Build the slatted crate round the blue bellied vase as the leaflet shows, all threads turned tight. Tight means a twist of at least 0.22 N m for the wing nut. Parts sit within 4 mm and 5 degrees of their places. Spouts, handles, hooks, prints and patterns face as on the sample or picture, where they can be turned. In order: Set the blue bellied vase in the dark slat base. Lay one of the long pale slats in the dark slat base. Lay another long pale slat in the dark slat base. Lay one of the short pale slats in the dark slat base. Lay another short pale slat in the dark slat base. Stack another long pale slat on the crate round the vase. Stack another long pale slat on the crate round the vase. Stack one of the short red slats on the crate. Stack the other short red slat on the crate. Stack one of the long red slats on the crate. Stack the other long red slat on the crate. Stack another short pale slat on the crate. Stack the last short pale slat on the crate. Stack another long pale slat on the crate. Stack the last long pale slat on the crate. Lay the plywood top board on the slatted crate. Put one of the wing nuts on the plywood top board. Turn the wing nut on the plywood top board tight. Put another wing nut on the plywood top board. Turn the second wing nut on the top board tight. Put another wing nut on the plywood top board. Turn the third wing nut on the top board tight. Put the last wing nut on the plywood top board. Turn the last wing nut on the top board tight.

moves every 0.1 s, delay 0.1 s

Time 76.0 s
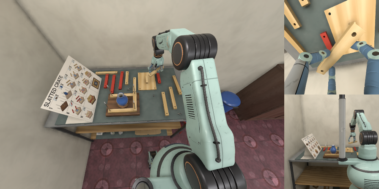C558 R527648400508600505437501578060t500488645i546528647m458525647e539551320

R455479469499539501500
R454479469500540500500
R455481470500540500500
R455482470499540501500
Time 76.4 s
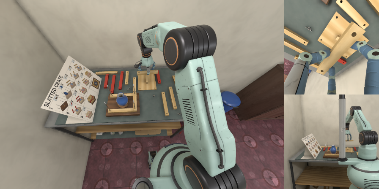C558 R508639386510600500492501600060t500488645i546528647m458525647e530542312

R454482469499540501500
R453483469500540500500
R453484468500539500500
R452484467500538500500
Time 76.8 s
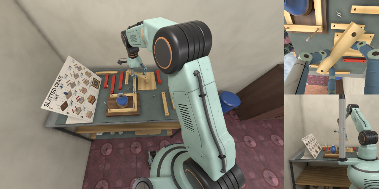C558 R487631372508600495550500587060t500488645i546528647m458525647e522538305

R453486468500536500500
R452488468499535501500
R452490467499533501500
R453493468500530500500
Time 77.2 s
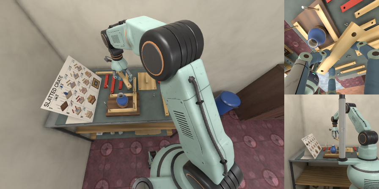C558 R466625357504600491587500549060t500488645i546528647m458525647e514535298

R454499469500526500500
R458506472499521500500
R471514480499515501500
R483518488500511501500
